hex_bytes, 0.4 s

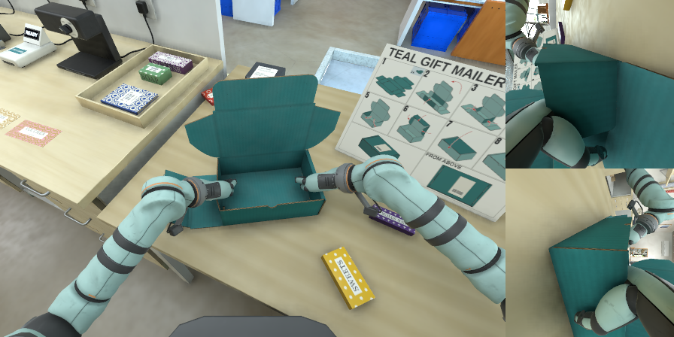R 148 519 351, -5 77 63, -99 2 -10, 7, tips 12 28 104, 18 46 104, 3 49 103. L -85 526 339, -9 74 66, -99 -1 -12, 16, tips 12 -23 104, 18 -52 105, 1 -52 105. Base. Head 0 45. Camera 546, 0 80 61, 100 0 0

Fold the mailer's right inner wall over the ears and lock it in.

800800800800800800FF980080080080080080080080080071E80D71B800800800BE58067E07F78007EA8008117FD805800800800800800
